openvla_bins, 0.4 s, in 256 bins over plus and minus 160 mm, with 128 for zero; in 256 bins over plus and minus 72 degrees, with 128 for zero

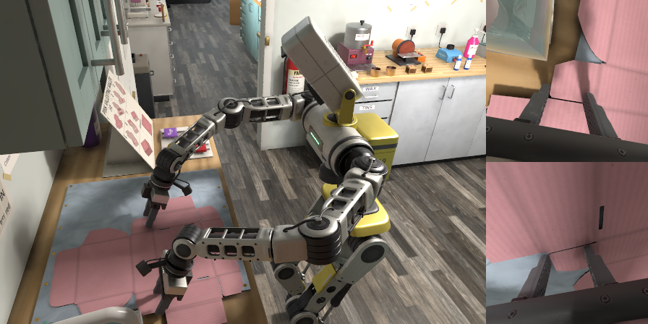R -298 176 1236, -38 86 34, 31 46 -83, 50. L -208 343 981, -41 78 46, -25 -59 77, 50. Base. Camera 842, 1 -84 -55

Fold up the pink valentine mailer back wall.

142 107 160 131 137 119 115 136 107 162 131 137 119 116 128 128 128
